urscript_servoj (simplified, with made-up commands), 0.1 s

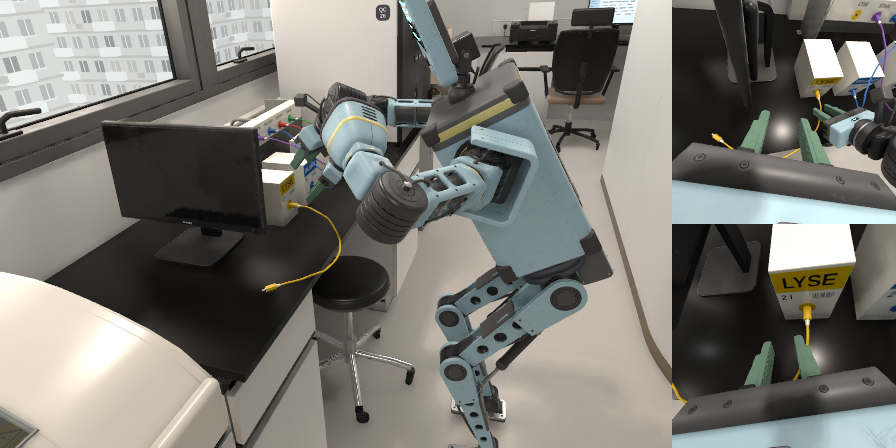R joints 121 5 -91 104 49 -90 93, 527 73 955, 67 8 -74, 11 -99 -1, 30. L joints 134 66 -72 128 87 -77 40, 487 232 1118, 62 -29 -73, -42 -91 0, 40. Torso joints 372. Base. Camera 108 1274 1504, 25 -86 -45, -97 -25 -6
right: servoj([2.1177, 0.0868, -1.5825, 1.8113, 0.8558, -1.5791, 1.6198])
right: rq_move(186)
left: servoj([2.3437, 1.1565, -1.2601, 2.2327, 1.5218, -1.3477, 0.7055])
left: rq_move(162)
set_torso([0.372])
set_base([0.000, 0.000, 0.0000])

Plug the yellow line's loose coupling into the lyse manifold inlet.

right: servoj([2.1183, 0.0841, -1.5825, 1.8109, 0.8560, -1.5809, 1.6208])
left: servoj([2.3436, 1.1598, -1.2594, 2.2340, 1.5230, -1.3469, 0.7040])
set_base([-0.002, 0.016, 0.0221])
